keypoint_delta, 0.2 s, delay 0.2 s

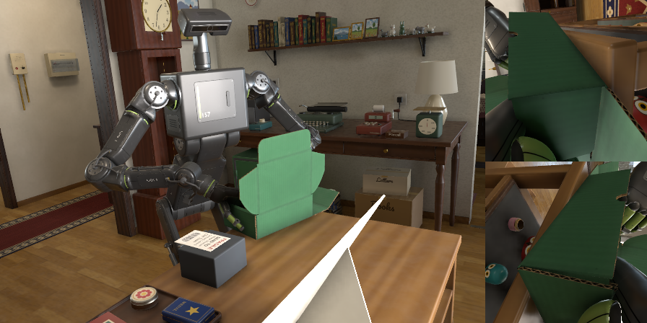R -27 467 1074, 40 67 -63, 81 6 58, 4, tips 14 32 123, 20 51 124, 5 51 125, -12 51 121, -27 51 109. L 148 457 1202, 51 56 -66, 79 1 62, 0, tips 14 -39 124, 21 -51 126, 4 -51 123, -12 -51 122, -29 -47 108. Base. Camera 490, -2 25 97, 100 7 0

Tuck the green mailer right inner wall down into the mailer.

R497521500496498496507498505t496481499i500487494m500490495r501496498l500500500 L501509502500501500500501500t505465481i497522489m500507496r500506497l502500500 B500500500
